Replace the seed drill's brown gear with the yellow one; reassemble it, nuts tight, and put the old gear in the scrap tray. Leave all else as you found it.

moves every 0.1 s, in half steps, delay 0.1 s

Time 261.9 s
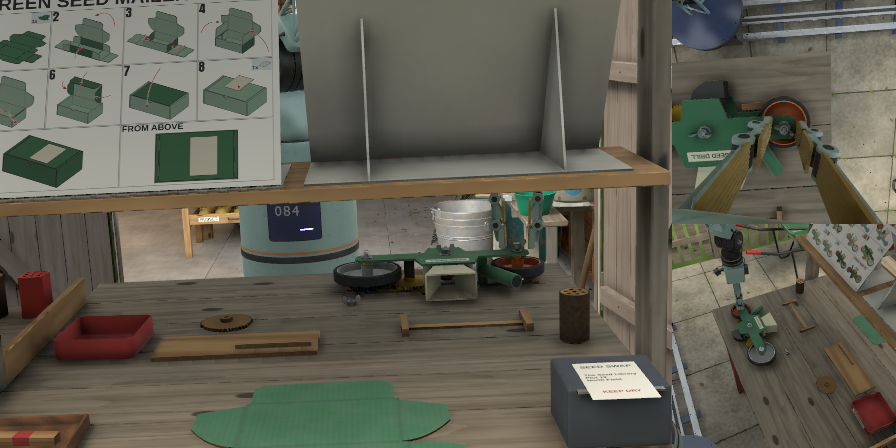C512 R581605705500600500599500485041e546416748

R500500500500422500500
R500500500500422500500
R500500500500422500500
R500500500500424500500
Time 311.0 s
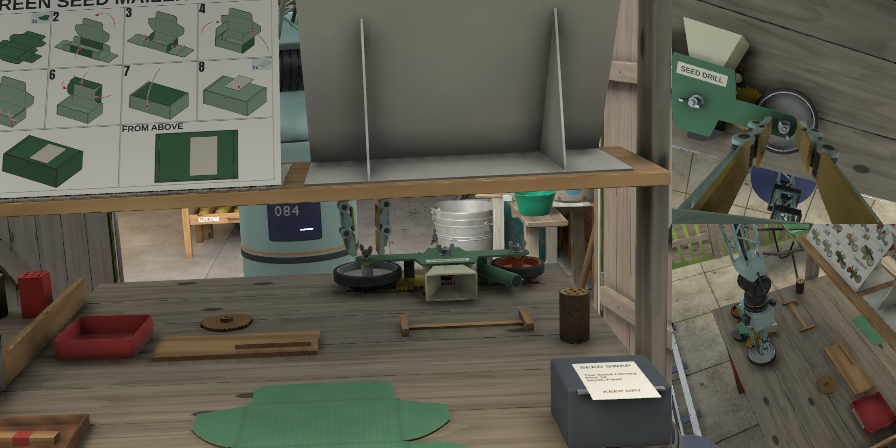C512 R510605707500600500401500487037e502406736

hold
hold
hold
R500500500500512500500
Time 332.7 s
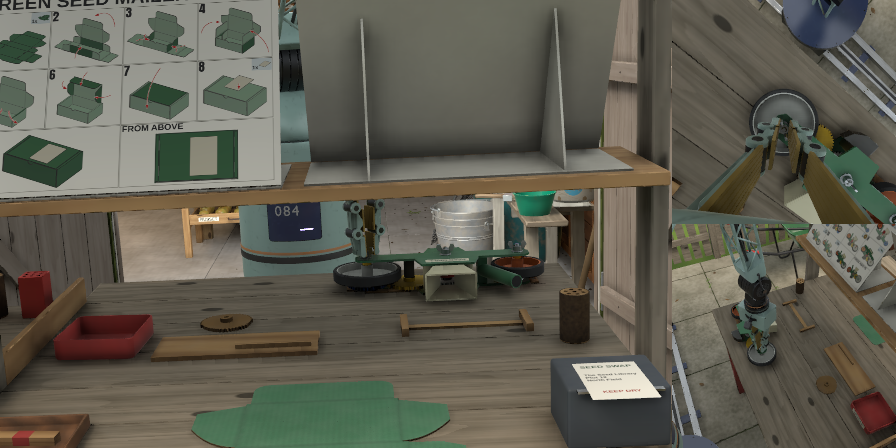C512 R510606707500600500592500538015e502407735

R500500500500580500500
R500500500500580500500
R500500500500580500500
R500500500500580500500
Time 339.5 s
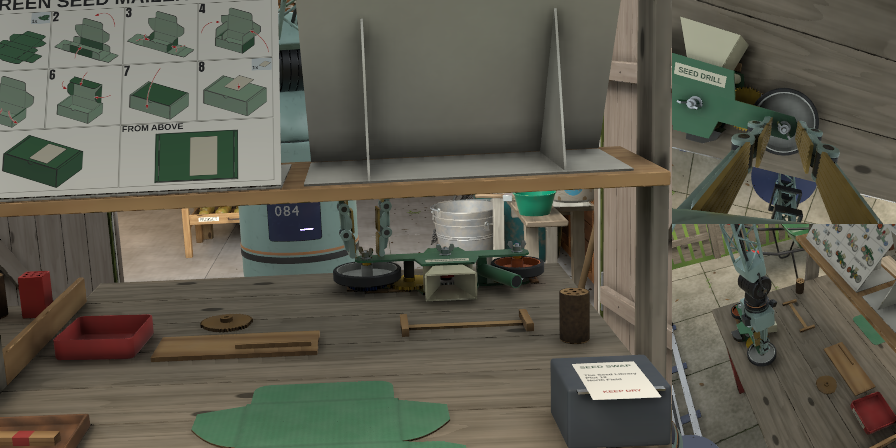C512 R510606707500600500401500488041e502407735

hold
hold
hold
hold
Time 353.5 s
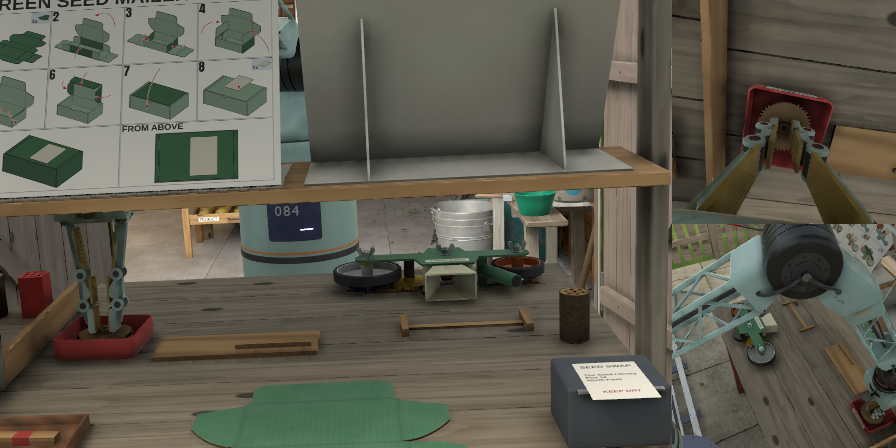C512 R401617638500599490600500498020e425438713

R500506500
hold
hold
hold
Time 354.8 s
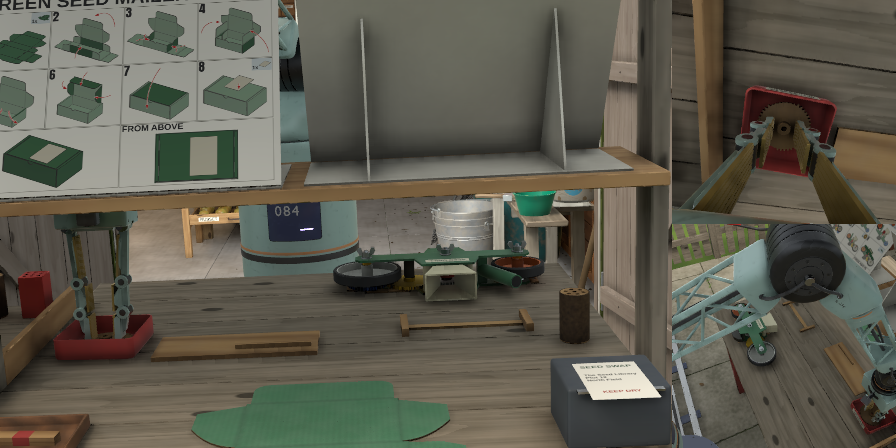C512 R401618638500599489600500498034e424438713

R500458502
R500464500
R500478498
hold
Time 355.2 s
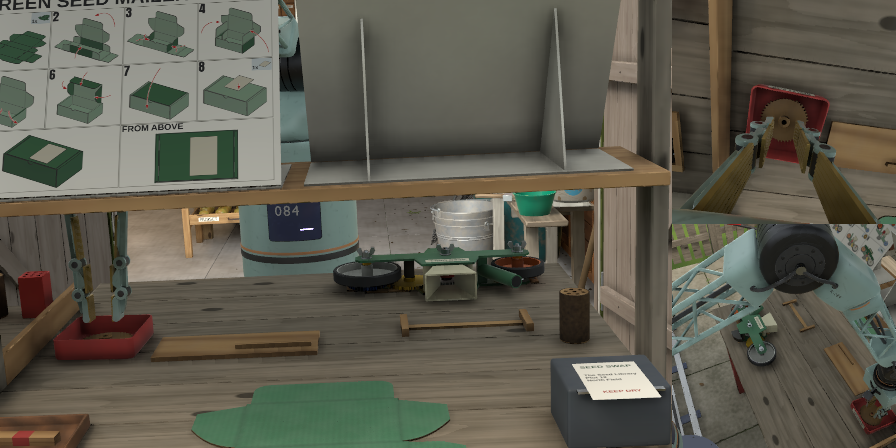C512 R401610638500599489600500498034e425434715

hold
hold
R500486520502500500540
R500470542502500500540
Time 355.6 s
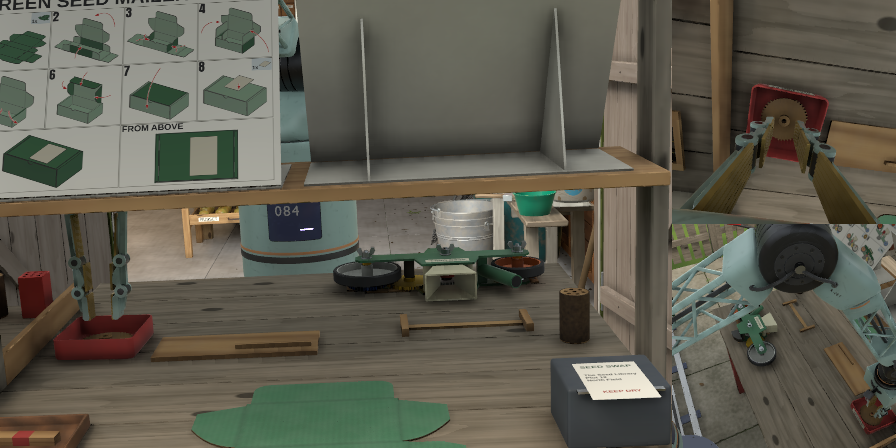C512 R401610639500599490600500498034e426433716

R501450562502500500540
R501442576506500499540
R501438582506500499540
R501440578506500499540
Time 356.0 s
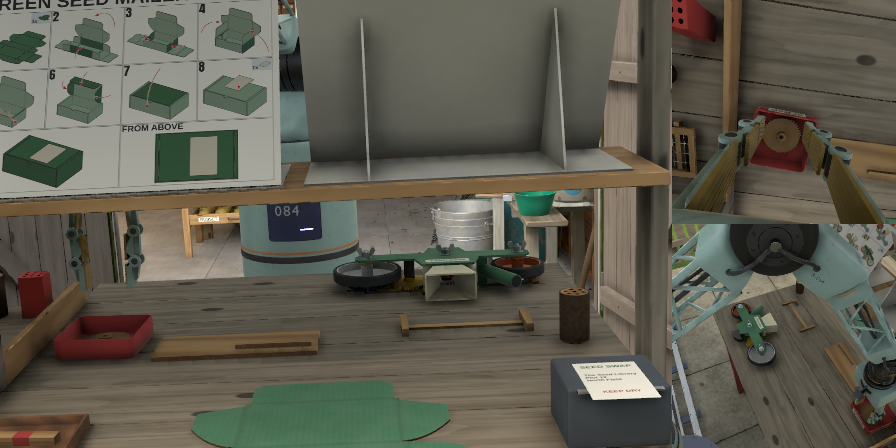C512 R401599653500600491600500498072e426422725

R502450564508500499540
R502466544508500499537
R500484522
hold
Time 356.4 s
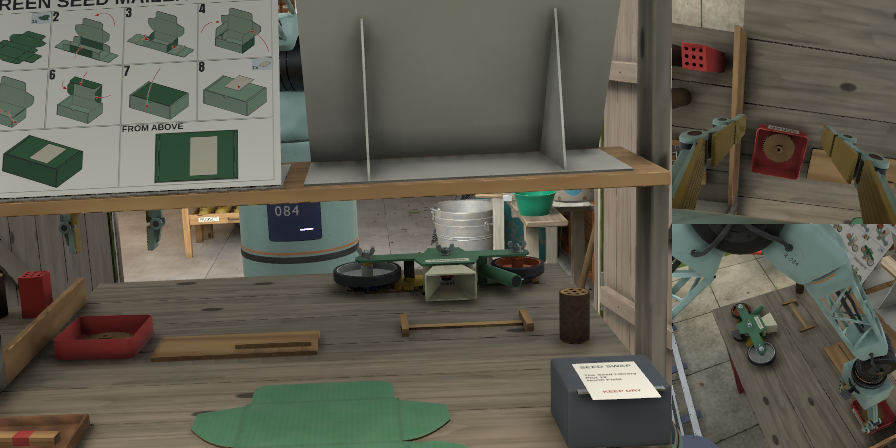C512 R401590666500600493600500498129e428410735

hold
hold
hold
hold
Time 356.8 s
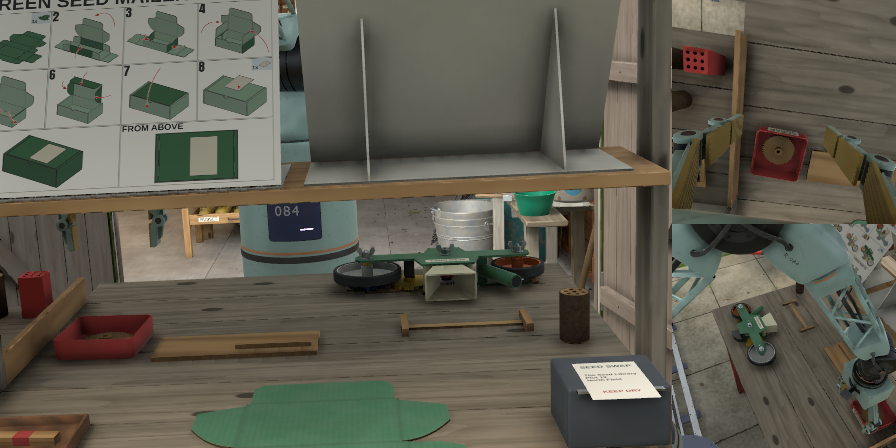C512 R401589666500600495600500498130e428410736

hold
hold
hold
hold
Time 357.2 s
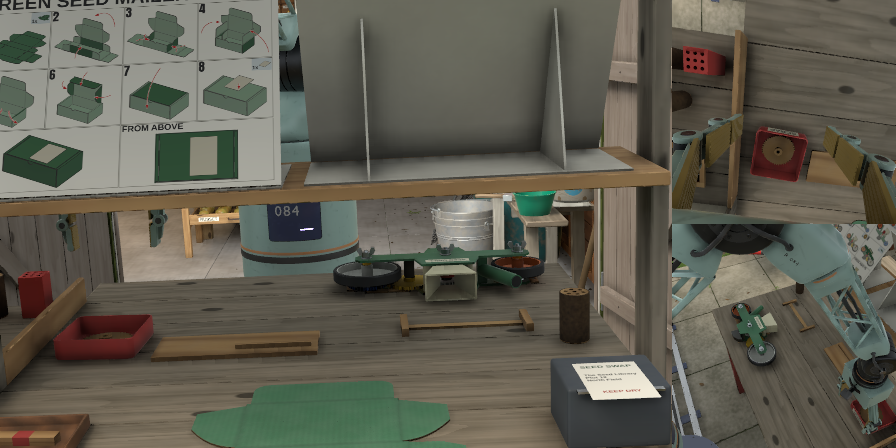C512 R401589666500600495600500498130e428410736

hold
hold
hold
hold
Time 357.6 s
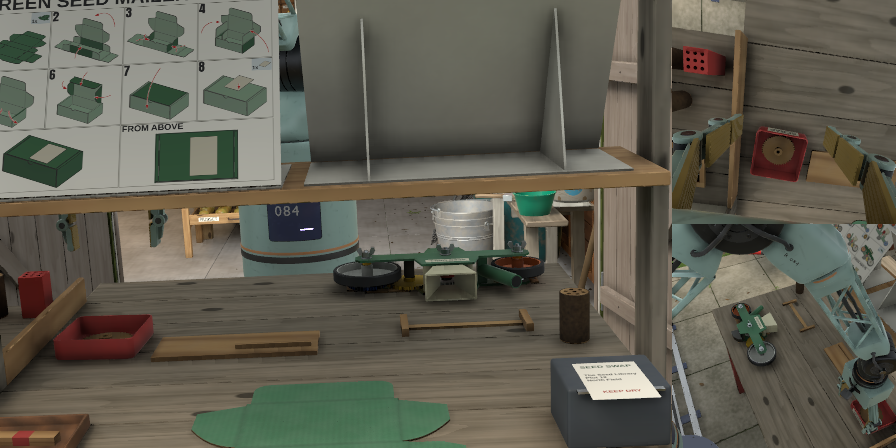C512 R401589666500600495600500498130e428410736

done
